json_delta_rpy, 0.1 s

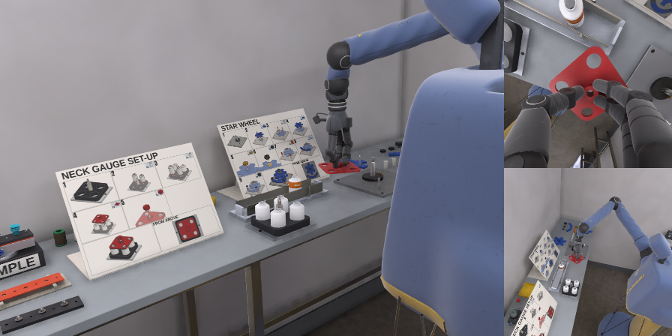R 707 -189 148, 0 -1 -100, 43 -90 1, 14, tips 0 -17 174, 15 18 176, -15 21 177. Base. Camera -526 883 629, 82 -49 -29, -52 -85 -6

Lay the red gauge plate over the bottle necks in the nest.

{"arm": {"position": {"x": -3.8, "y": 24.5, "z": 0.6}, "rotation": {"roll": 0.2, "pitch": 0.2, "yaw": 1.6}, "grip": 0.00}}
